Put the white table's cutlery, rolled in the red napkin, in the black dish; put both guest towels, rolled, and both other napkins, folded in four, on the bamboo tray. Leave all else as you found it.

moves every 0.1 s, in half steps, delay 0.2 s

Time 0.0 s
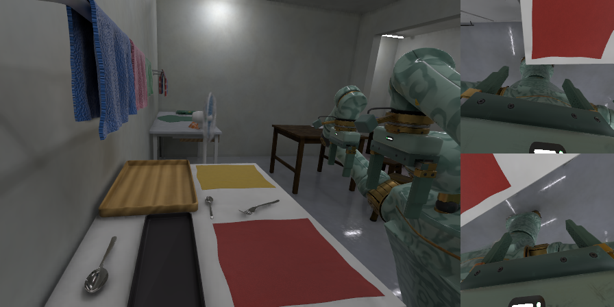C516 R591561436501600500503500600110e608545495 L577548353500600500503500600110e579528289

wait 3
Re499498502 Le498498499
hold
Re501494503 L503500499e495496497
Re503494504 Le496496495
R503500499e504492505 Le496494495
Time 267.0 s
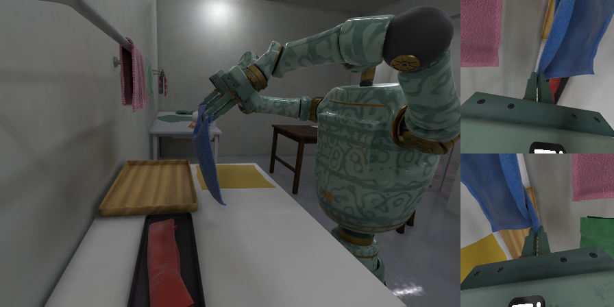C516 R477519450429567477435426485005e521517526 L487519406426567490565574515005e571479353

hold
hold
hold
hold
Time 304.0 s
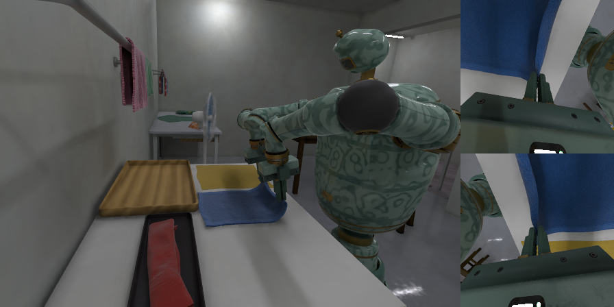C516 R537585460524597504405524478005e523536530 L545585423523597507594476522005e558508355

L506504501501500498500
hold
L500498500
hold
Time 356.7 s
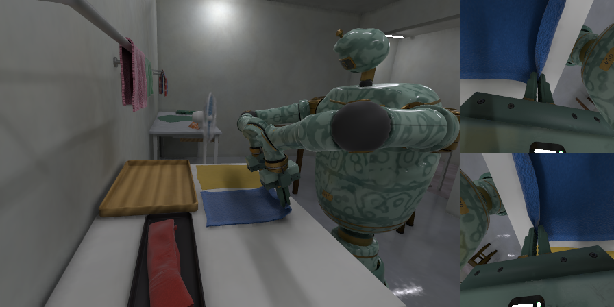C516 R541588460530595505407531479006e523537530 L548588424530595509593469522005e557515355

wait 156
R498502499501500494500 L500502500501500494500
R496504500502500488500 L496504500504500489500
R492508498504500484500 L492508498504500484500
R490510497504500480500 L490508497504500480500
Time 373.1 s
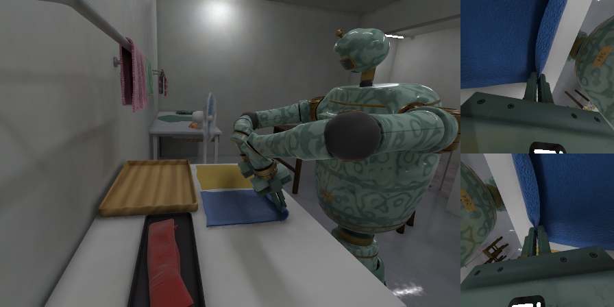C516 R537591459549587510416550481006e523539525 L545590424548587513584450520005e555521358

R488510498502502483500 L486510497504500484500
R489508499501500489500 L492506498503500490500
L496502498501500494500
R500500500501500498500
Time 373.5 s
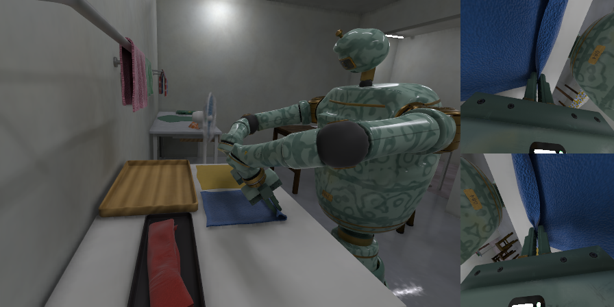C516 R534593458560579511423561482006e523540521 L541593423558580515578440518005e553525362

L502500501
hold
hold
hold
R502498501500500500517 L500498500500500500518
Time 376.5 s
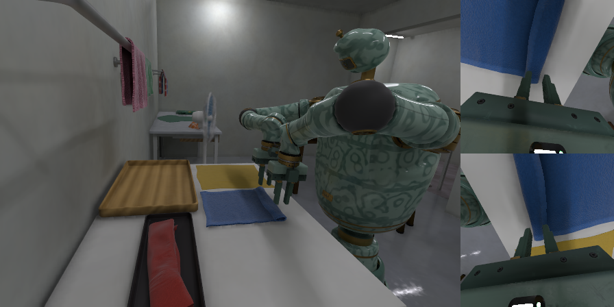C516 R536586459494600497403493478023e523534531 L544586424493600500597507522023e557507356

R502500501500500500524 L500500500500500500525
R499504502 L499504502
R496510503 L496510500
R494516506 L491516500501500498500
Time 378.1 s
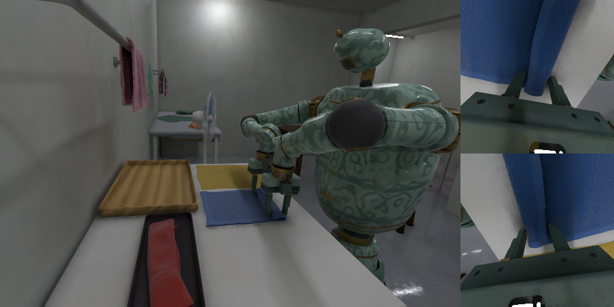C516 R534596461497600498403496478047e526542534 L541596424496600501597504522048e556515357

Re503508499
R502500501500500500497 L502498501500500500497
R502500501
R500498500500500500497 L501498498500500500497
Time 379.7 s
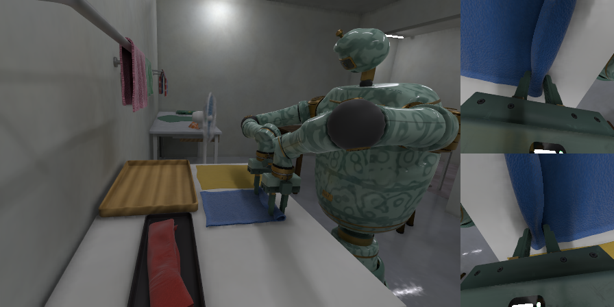C516 R534596460497600498403497478023e526543534 L541596424496600501597503522024e556515357

R500500500
R502500501500500500497 L503500499500500500497
hold
R500500500500500500497 L500498500499500502497
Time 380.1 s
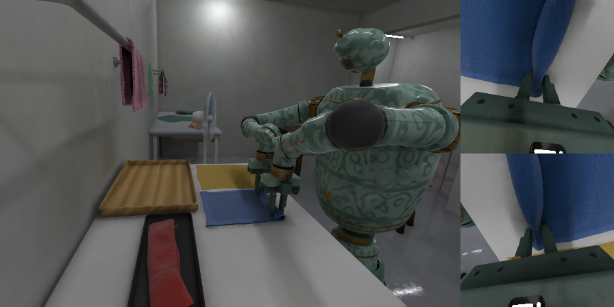C516 R534596460497600498403497478018e526543534 L541596424496600501597503522018e556515357

R500500500
R500500500500500500497 L500500500500500500497
hold
R502500501500500500497 L502498501500500500497
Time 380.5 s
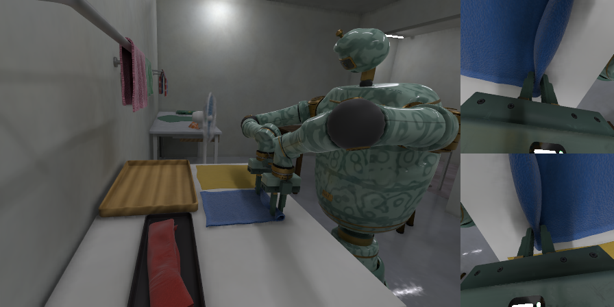C516 R534596461497600498403497478012e526543534 L541596424496600501597504522012e556515357

L502498501
R500500500500500500497 L502500501500500500497
hold
hold
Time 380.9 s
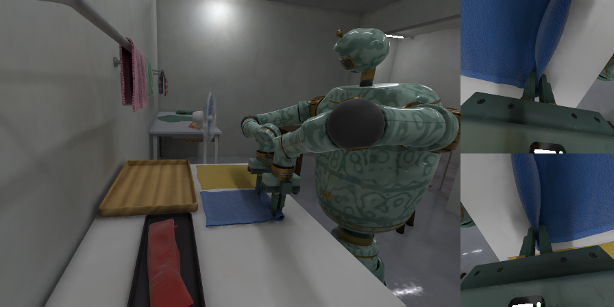C516 R534596461497600498403497478007e526543534 L541596424496600501597504522006e556515357

hold
R502500501500500496500 L500498500501500494500
R501498498501500489500 L499496497502500488508
R498498499503500481500 L498496499503500481500
R500496500506500476500 L500496500506500476500
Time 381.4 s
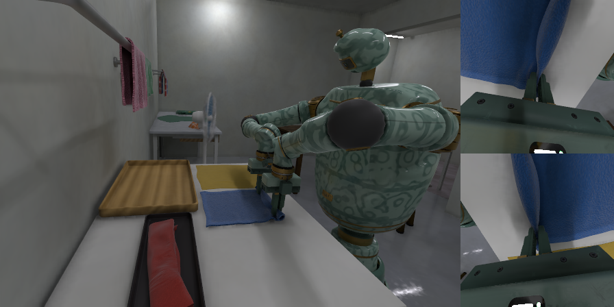C516 R534596461500600498403499477007e526542534 L541596424499600501597501522006e556515357

R500496500505500473500 L499496502507500474500
R500496500505500473500 L500494500507500474500
R500496500505500478500 L500496500505500478500
R500496500503500486500 L500496500503500486500
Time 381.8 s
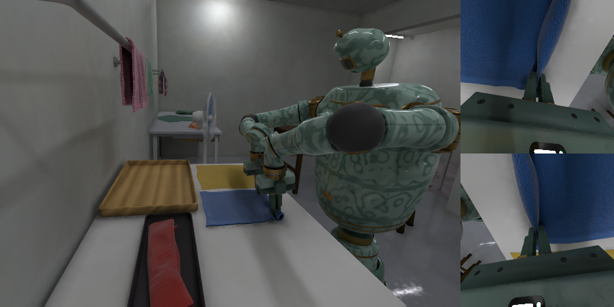C516 R534595460518598502404518478006e525541532 L540595423517598506596482522006e556517357

R500496500502500492496 L500498500502500492500
L502498501
hold
hold
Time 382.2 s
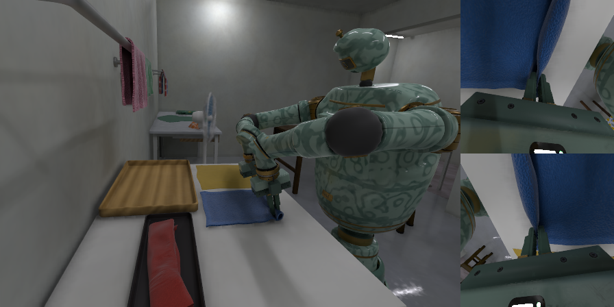C516 R534595460528596504406528478005e524540530 L540594424526596508594472521006e556518357

hold
R502500501500502500508
hold
R500500500500500500508
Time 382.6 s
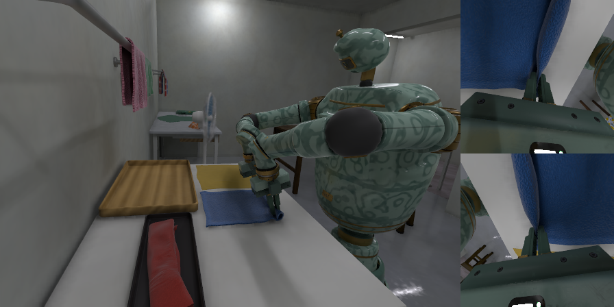C516 R534595460528596504406528479006e524540530 L540594424526596508594472521006e556518357

hold
R500500500500500500518 L500500500500500500518
hold
R502498501
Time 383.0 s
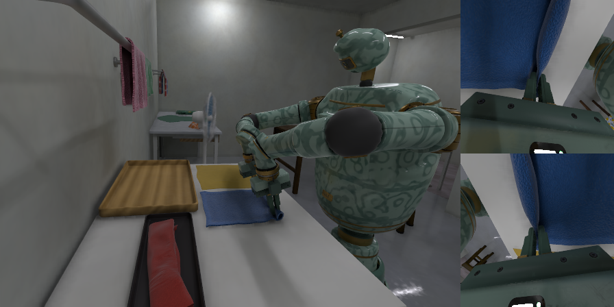C516 R533595460528596504406528479025e524540530 L540594424526596508594473521021e556518357

hold
hold
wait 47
R494498499499500506500 L495498497497500505500
R486498497498500512500 L487496495496500511500
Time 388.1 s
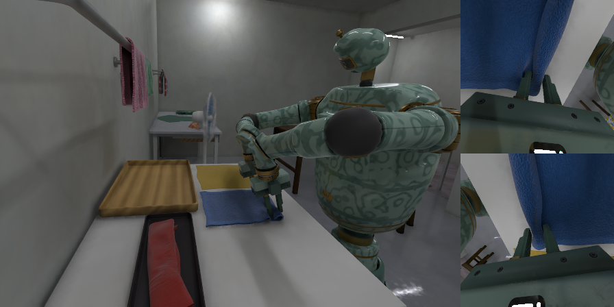C516 R534595460528596504406528479025e524540531 L540594424526596508594472521024e556518357

R482496495497500514500 L482496495497500514500
R484496496498500512500 L484496496498500512500
R490496497498500508500 L489498499498500508500
R497498501
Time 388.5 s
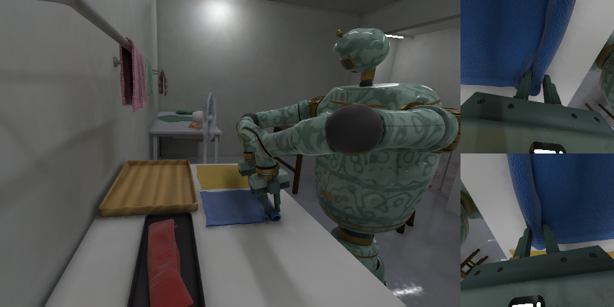C516 R530594459519598502404519478025e524540531 L537594423518598506596481522024e556516357

hold
hold
R508502502500500509500 L511500501498500508500
R514504503499500515500 L519502503496500516500
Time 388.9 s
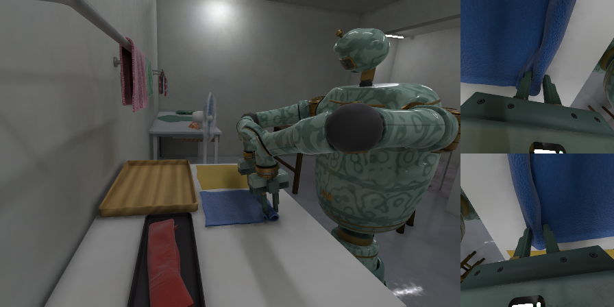C516 R530594460517598502404517478025e524540531 L536594423517598505596483522024e556516357

R519504503497500519500 L524502506497500519500
R517502502496500516500 L522502505498500517500
R509502500497498510500 L512502502
hold
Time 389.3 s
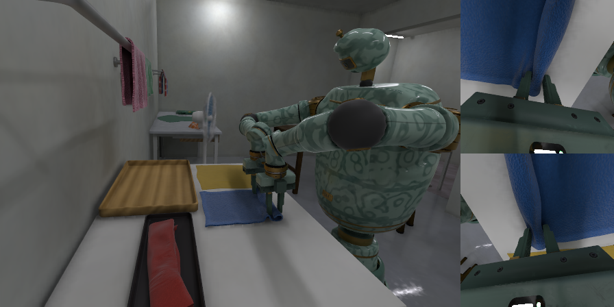C516 R533595460505600500403505478025e525540533 L541595423504600503597495523024e556514356

R500500500500500500500
hold
R502498501500500500512 L502498501499500502512
hold
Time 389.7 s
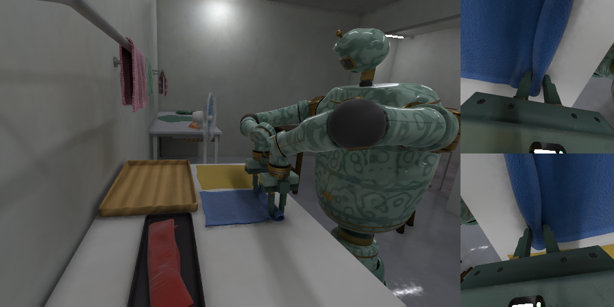C516 R533595460504600499403504478025e525541533 L541595424503600503597496523024e556514356

hold
hold
hold
hold
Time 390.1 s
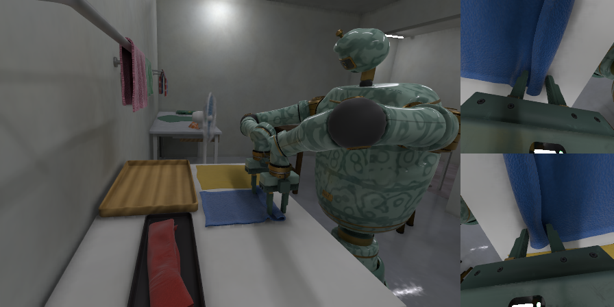C516 R533595460504600499403504478037e525541533 L541595424503600502597497523036e556514357

hold
R502482501499500506500 L503484499500500504500
R503466499498500512500 L503468499499500511500
R504460500497500514500 L502462501497500514500
R504464500496500511500 L502464501496500511500
R502478501498500508500 L502478501498500508500
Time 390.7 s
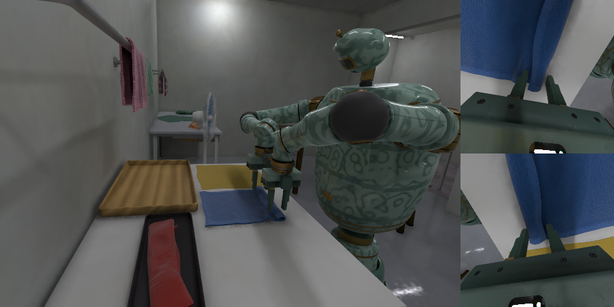C516 R534590460497600498403496478037e524536533 L541589423496600501597504523036e557509356

Re500502500
L500500500
hold
hold
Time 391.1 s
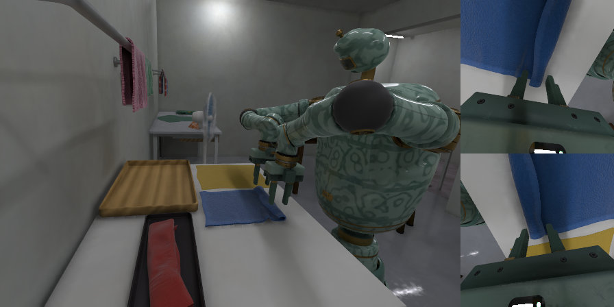C516 R534587460493600497403493478037e524535534 L541587424492600500597507523036e557507356

R506502501501500498500 L508502502501500498500
R514506503500500496500 L514506503500500496500
R523512504501500494500 L519510503500500496500
R528514506501500494500 L524512506501500494500
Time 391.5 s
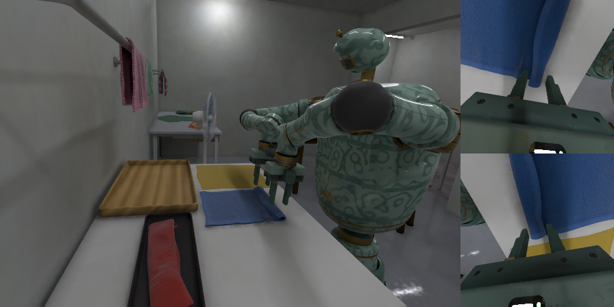C516 R535588461495600497403494478037e524536534 L543587424494600500597506523036e557507357

R528514506501500494500 L525514504501500494500
R524516506501500494500 L520514504501500494500
R516518504 L514516503
R511518501501500498500 L509518500501500498500
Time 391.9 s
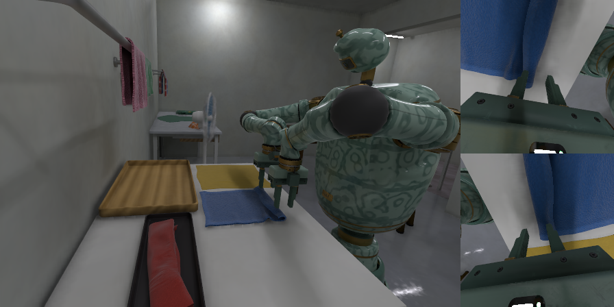C516 R540591462499600498403499478037e525538534 L547590425498600501597501522036e556509357

R503516499 L503516499
R496512498 L496512498
R491508500 L492508498
R488504498 L488504498
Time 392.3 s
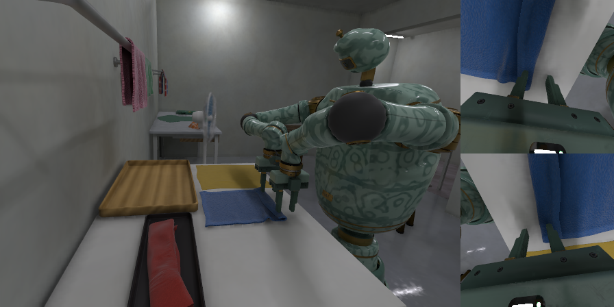C516 R541595462500600498403500478037e525541534 L548594425499600502597500522036e556512357

R486500497 L486500497
R486498497 L486498497
R484498496 L484496496
R484496496 L484496496
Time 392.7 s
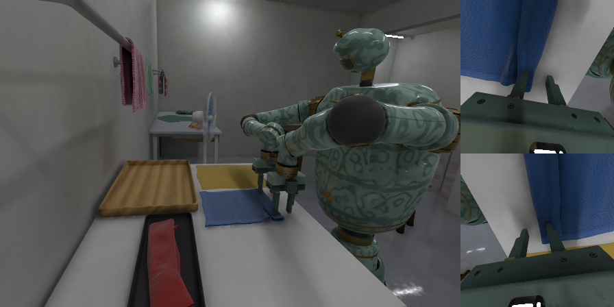C516 R538595461500600498403500478037e525541534 L545595424499600502597500523036e556513357

R483496498 L484498496
R485496499 L486498497
R489498499 L489496499
R492498498 L491496500
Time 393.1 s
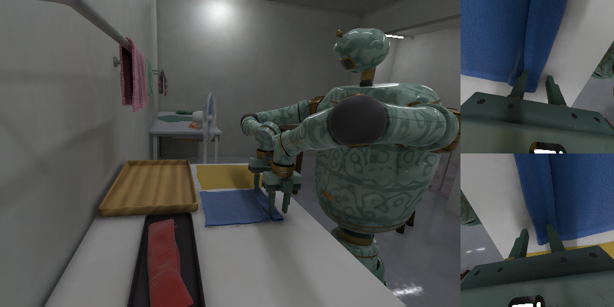C516 R534595461500600498403500478037e525540534 L541594423499600502597500522036e556513357

hold
L500500500
hold
hold
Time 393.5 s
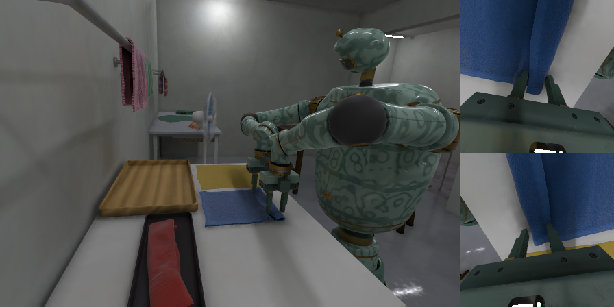C516 R533595460500600498403500478037e525540534 L540594423499600502597500522036e556513357

R504484500500500504500 L502484501498500504500
R506472501499500506500 L502472501499500506500
R504478500 L503478499
hold
hold
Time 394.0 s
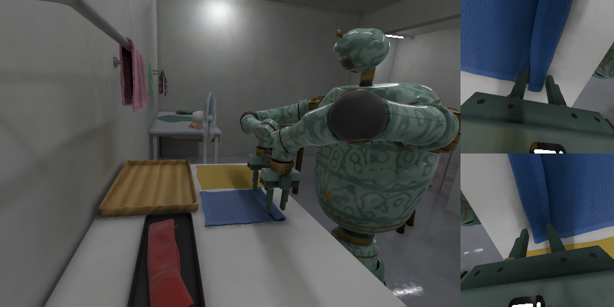C516 R534591460497600498403497478037e524537534 L540590423496600501597503522036e557510356

hold
R502502501499500502540 L501502503499500502518
R502506501 L502506501
R502512501 L502510501500500500500
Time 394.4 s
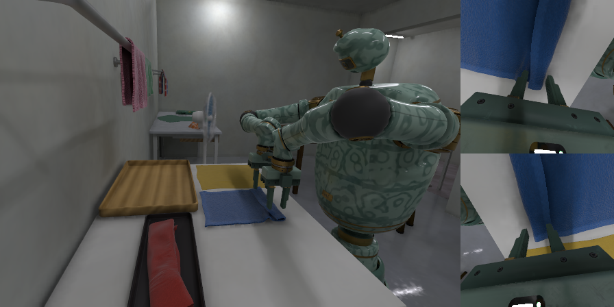C516 R534591460497600498403497478037e524537534 L540590423496600501597503522039e557510357

R502514501e504518500 L500514500
R502516501 L500518500
R502516501 L503518499
R502512501 L503514499
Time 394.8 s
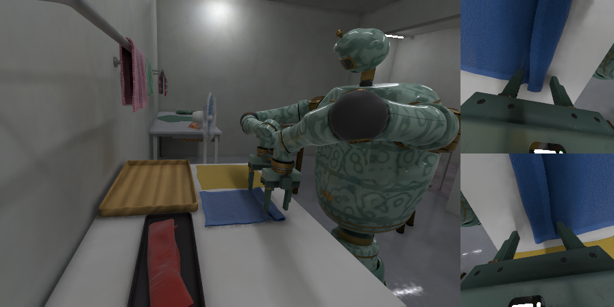C516 R534594460497600497403496478077e525541534 L540593423496600501597504523054e556512357

R501508498 L500508500
L500504500
R502502501
R502500501
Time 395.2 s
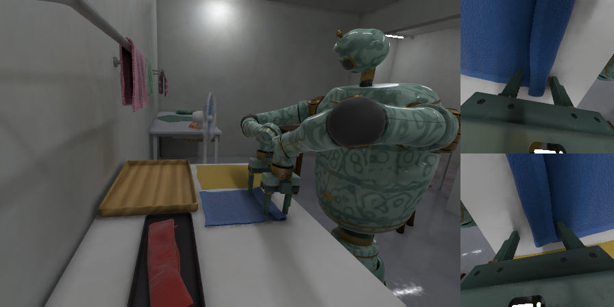C516 R534596460497600497403496478077e526542534 L540596423496600501597504523054e556514357

hold
R500498500500500500497 L500498500500500500497
hold
L500498500500500500497
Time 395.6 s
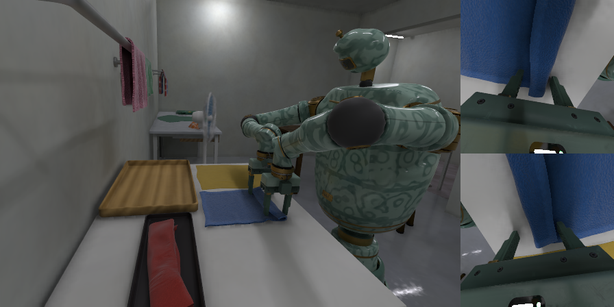C516 R534596460497600497403496478077e526542534 L540596423496600501597504522054e556514357

R502500501500500500497 L502500501
L502500501500500500497
R502498501500500500497
R500498500 L500498500500500500497
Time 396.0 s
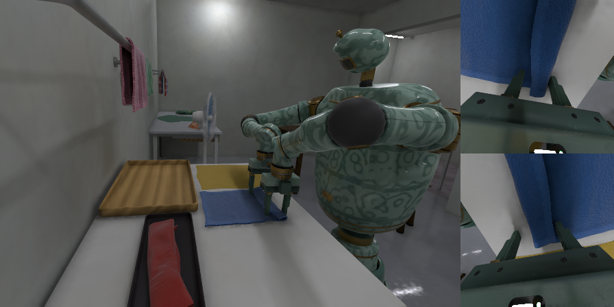C516 R534596461497600497403496478071e526542534 L540596423496600501597504523046e556514357

R500500500500500500497
L500500500500500500497
R503498499500500500497
L502500501500500500497
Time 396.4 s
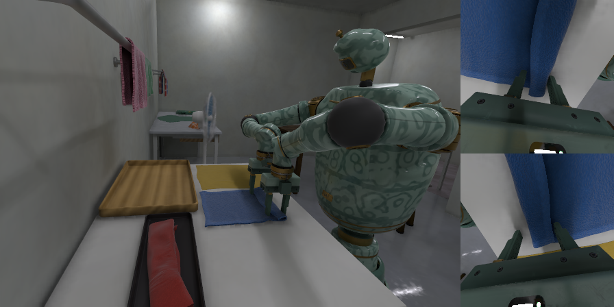C516 R534596461497600497403496478065e526542534 L540596423496600501597503522040e556514357

R500500500500500500497
R500500500 L503498499500500500497
R500500500500500500497
L500498500500500500497
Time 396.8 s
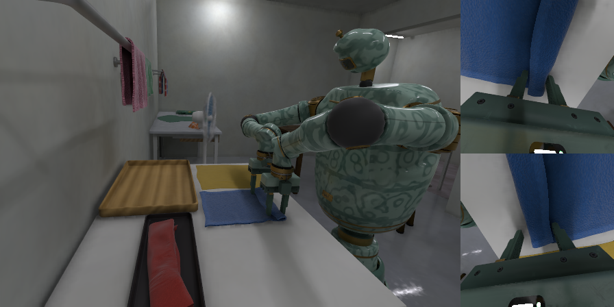C516 R534596460497600497403497478059e526542534 L540596424496600501597503522034e556514357

R502498501500500500497
R502498501 L500500500499500502497
R500500500500500500497
L502500501500500500497
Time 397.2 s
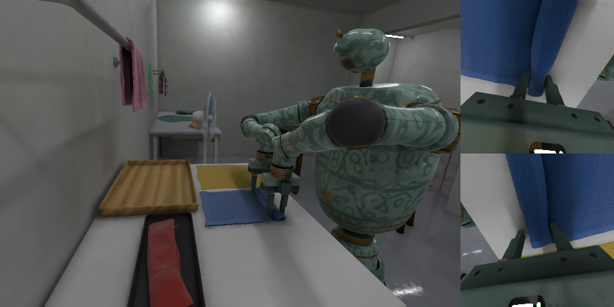C516 R534596461497600497403497478053e526542534 L540596423496600501597503523028e556514357

R502498501500500500497
R502498501 L500498500500500500497
R500498500500500500497
L500500500500500500497
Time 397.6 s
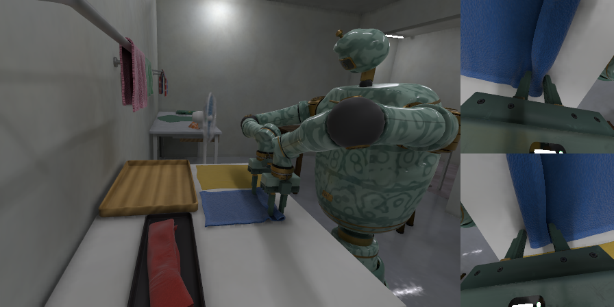C516 R534596461497600497403497478047e526542534 L540596423496600501597504522022e556514357

R503500499500500500497
L502500501500500500497
R502500501500500500497
L501498498500500500497
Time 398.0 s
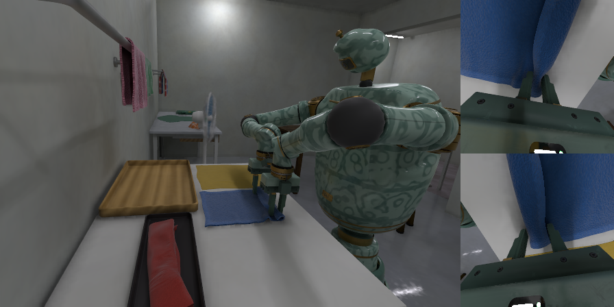C516 R534596460497600497403497478041e526542534 L540596423496600501597504522017e556514357

R500498500500500500497
L500500500500500500497
R500500500500500500497 L502500501
L502498501500500500497
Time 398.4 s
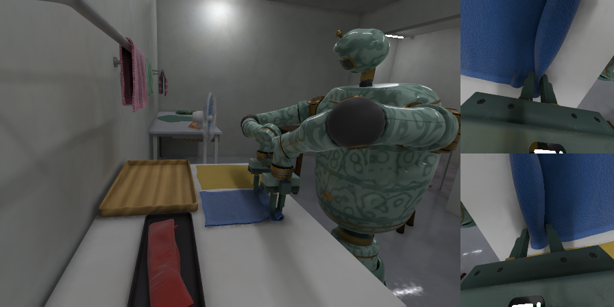C516 R534596460497600497403497478035e526542534 L540596423496600501597504523011e556514357

R502498501500500500497
hold
R500500500500500500497
R500500500
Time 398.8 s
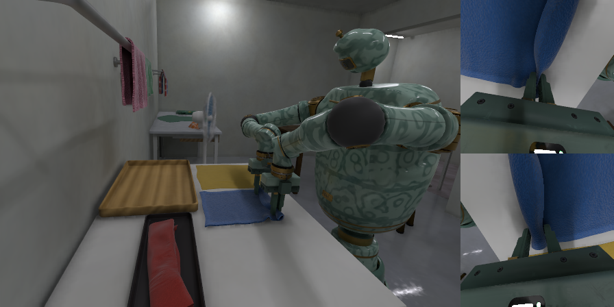C516 R534596461497600497403497478029e526542534 L540596423496600501597503523007e556514357

R500498500500500500497
hold
R502500501500500500497
hold
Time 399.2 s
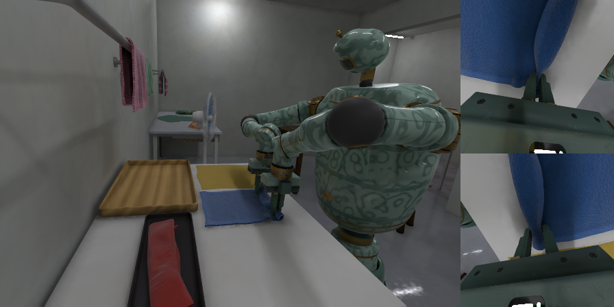C516 R534596461498600497403497478023e526542534 L540596423496600501597503523007e556514357

R501500498500500500497
hold
R500498500499500502497
hold
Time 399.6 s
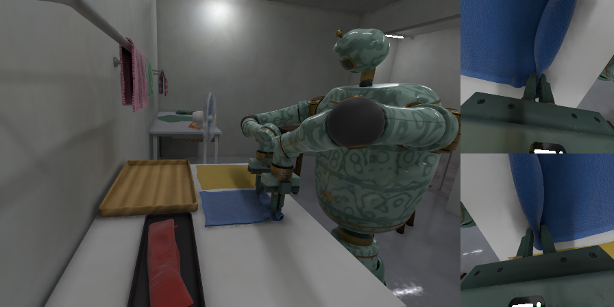C516 R534596460498600497403497478017e526542534 L540596423496600501597503523007e556514357

R502500501500500500497
hold
R502500501502500501497
hold
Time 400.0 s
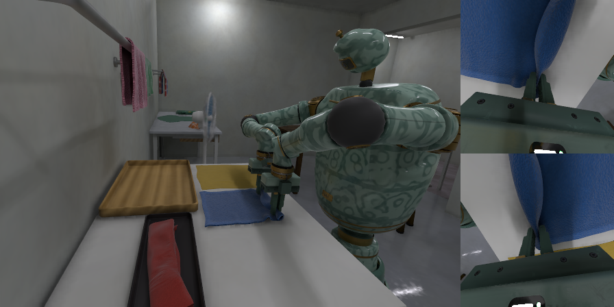C516 R534596460497600497403497478011e526542534 L540596423496600501597503523007e556514357

R500498500500500500500
hold
hold
hold
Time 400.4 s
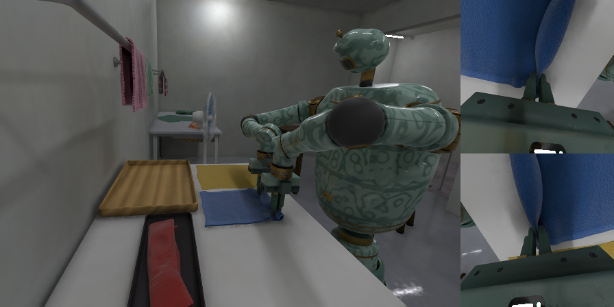C516 R534596461497600498403496478007e526542534 L540596423496600501597503523007e556514357

R502496501501500494500 L504498500501500494500
R500494500502500488500 L506494501502500488500
R498492499503500481500 L508490502505500482500
R498488499505500478500 L510488503505500478500
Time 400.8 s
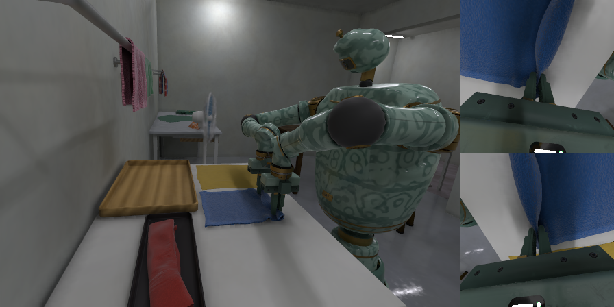C516 R534596461502600498403501478007e525541534 L541595424501600502597499523007e556514357

R498488499506500476500 L508488502505500473497
R498488499505500473500 L504490502505500473500
R496490500505500473500 L498492499507500474500
R494492499505500473500 L494492499507500474500
